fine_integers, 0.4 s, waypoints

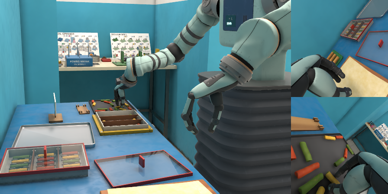R 401 -354 816, 0 0 -100, 31 -95 0, 9, tips 13 24 105, 13 54 105, 6 37 62. L 387 430 963, 0 0 -100, -98 17 0, 22, tips 13 -22 105, 17 -56 106, 3 -57 105. Base. Camera 673 1021 1166, -26 -94 -22, -96 26 2
40080,-35446,81630,31012,4892,62,870,1266,2418,10454,1286,5441,10519,576,3656,6240,38744,42983,96332,20172,-24041,31,2155,1276,-2221,10460,1749,-5606,10550,345,-5667,10537,0,0,0

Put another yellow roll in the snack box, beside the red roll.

40062,-35422,81549,31019,4913,108,207,1290,2908,10456,1287,5027,10519,554,3652,6178,38799,42957,96333,20178,-24048,29,2215,1278,-2172,10485,1747,-5625,10554,348,-5708,10525,-14,8,-7
